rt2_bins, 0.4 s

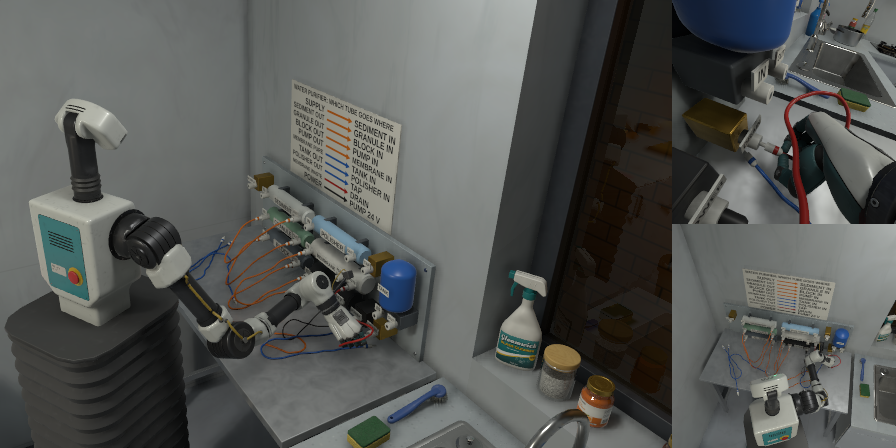R 438 -541 866, 36 -19 -92, -47 -88 0, 0, tips 17 36 107, 19 53 108, 7 46 62, -11 43 56, -22 42 51. Base. Camera -906 -1128 1970, 80 41 -44, 47 -88 5

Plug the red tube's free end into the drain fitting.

0 132 127 129 128 128 128 255 128 128 128 128 128 128 128 128 128 128 128 128 128 128 128 128 128 128
